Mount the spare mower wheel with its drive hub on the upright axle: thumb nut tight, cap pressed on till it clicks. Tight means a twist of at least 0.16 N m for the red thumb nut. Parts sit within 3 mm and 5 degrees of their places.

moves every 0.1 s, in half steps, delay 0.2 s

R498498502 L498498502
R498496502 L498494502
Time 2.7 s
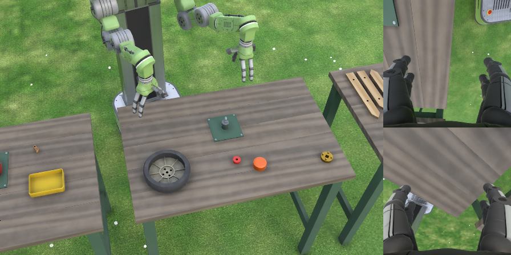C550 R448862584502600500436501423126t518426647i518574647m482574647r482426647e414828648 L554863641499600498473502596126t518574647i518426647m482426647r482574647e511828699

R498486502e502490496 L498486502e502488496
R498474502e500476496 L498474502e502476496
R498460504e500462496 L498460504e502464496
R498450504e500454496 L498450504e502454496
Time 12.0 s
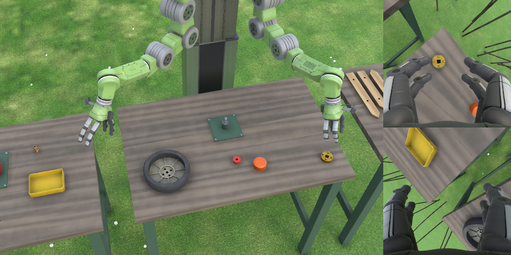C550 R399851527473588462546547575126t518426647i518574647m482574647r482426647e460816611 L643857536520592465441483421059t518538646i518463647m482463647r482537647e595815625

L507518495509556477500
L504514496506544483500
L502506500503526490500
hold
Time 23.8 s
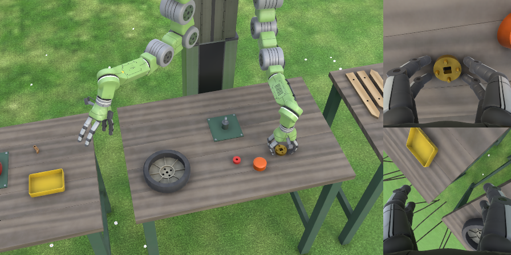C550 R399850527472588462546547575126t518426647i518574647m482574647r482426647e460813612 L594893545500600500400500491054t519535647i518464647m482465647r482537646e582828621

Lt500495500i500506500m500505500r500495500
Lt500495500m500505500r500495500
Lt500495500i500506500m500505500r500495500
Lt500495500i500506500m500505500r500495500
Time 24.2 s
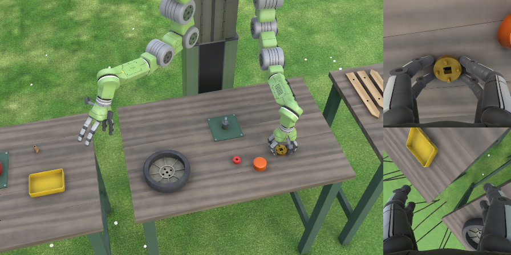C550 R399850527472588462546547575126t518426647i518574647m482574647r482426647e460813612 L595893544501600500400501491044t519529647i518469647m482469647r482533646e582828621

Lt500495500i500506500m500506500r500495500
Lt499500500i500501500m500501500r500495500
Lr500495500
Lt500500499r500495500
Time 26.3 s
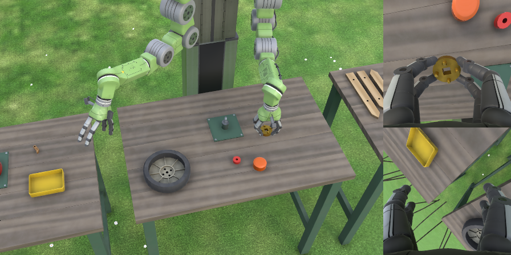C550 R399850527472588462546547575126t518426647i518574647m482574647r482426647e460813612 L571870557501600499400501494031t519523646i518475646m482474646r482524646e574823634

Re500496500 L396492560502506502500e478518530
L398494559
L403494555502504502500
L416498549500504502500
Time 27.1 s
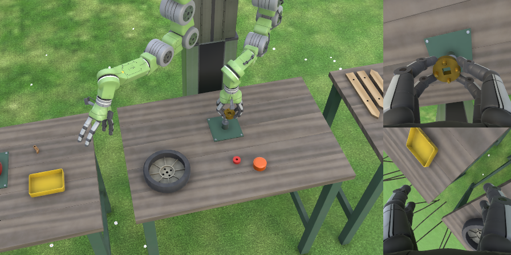C550 R399850527472588462546547575126t518426647i518574647m482574647r482426647e460813612 L535869576500600499400500499031t519523646i518475646m482475646r482524646e566828644

hold
hold
hold
L502502502
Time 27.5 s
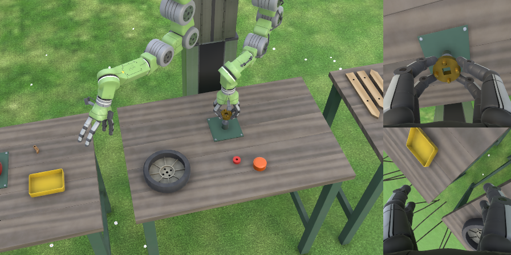C550 R399850527472588462546547575126t518426647i518574647m482574647r482426647e461813612 L533871577500600499400500499031t519523646i518475646m482475646r482524646e567829644

L502508502
L502510502498500500500
L502512502
L500510502
L500510502
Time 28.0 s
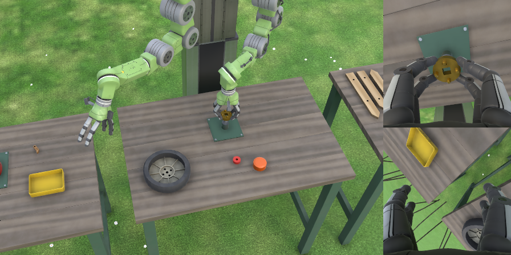C550 R399850527472588462546547575126t518426647i518574647m482574647r482426647e460813612 L533873577500600499400500499031t519523646i518475646m482475646r482524646e567830645

L502510504
L502512504
L502512502
L502510502i501533486m501533486r501468486
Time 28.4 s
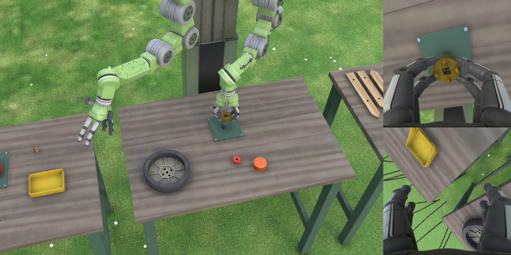C550 R399850527472588462546547575126t518426647i518574647m482574647r482426647e460813612 L533876577500600499400500499031t519523646i518475646m482475646r482524646e567832645

L502510502
L502510502
L502510502i501533486m501533486r501468486
L502510502i501533486m501533486r501468486
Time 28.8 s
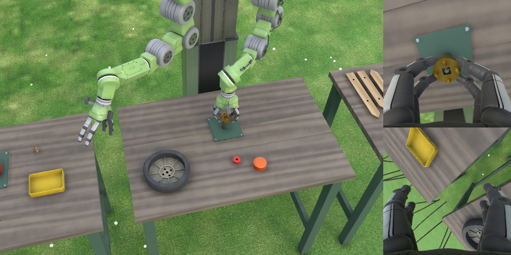C550 R399850527472588462546547575126t518426647i518574647m482574647r482426647e460813612 L533878577500600499400500499031t519523646i518475646m482474646r482524646e567833645

L502510502i501533486m501533486r501468486
L502510502i501533486m501533486r501468486
L500510502i501533486m501533486r501468486
L500512502i501533486m501533486r501468486
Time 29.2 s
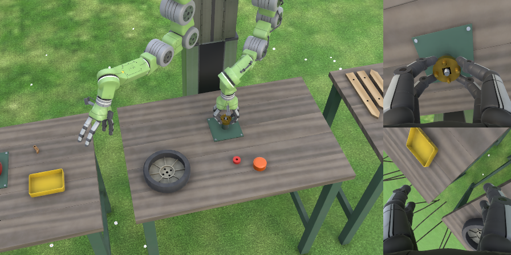C550 R399850527472588462546547575126t518426647i518574647m482574647r482426647e460813612 L533881577500600499400500499031t519523646i518475646m482474646r482524646e567834645

L502510502i502533486m502533486r501468486
L502506502i502533486m502533486r502468486
Li502533486m502533486r502468486
Li502533486m502533486r502468486
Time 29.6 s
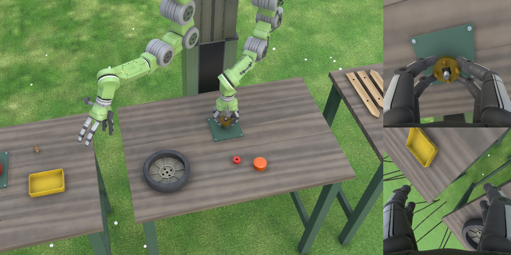C550 R399850527472588462546547575126t518426647i518574647m482574647r482426647e460813612 L533883577500600499400500499031t519523646i518475646m482474646r482524646e567835646

Li502533486m502533486r502468486
Li502533486m502533486r502468486
Li502533486m502533486r502468486
Li502533486m502533487r502468486
L504500502i502533486m502533487r502468486
Lt499477490i502533486m502533486r502468485
Li502533486m502533486r502468485
Li502533486m502533486r502468486
Li502533486m502533486r502468486
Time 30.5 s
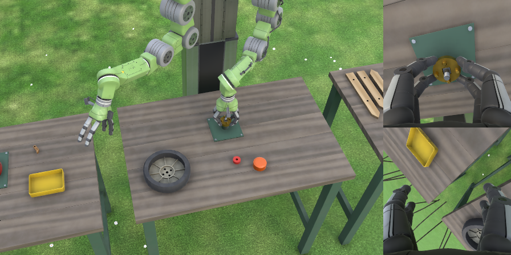C550 R399850527472588462546547575126t518426647i518574647m482574647r482426647e460813612 L533883577500600499400500499035t519525646i518474646m482473646r482526646e567836646

Lt499488496i501517495m501518495r501483495
Lt500501500i500501500m500501500r500499500
Li500499500m500499500r500501500
Lt500501500i500499500m500499500r500501500
Lt500501500i500499500m500499500r500501500
Lt500502500i500498500m500498500r500502500
Lt500510500i500491500m500491500r500508500
Lt499511500i500490500m500489500r500511500
Lt499507500i500494500m500494500r500507500
Lm500499500r500502500
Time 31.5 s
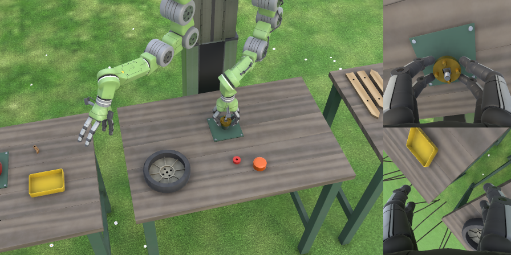C550 R399850527472588462546547575126t518426647i518574647m482574647r482426647e460813612 L534883577500600499400500499052t519534646i518466647m482465646r482534646e567836646

L500484502
L500460500
L500446500496504500500
L498448498490512503500
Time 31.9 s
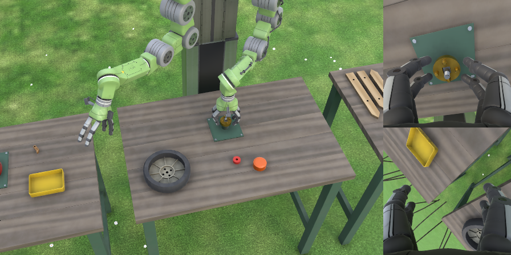C550 R399850527472588462546547575126t518426647i518574647m482574647r482426647e460813612 L533880577500600499400500499056t518536646i518464646m482464646r482536646e567834645

L494462497483520504500
L494474497479526506500
L494482499477528507500
L494486497477528507500
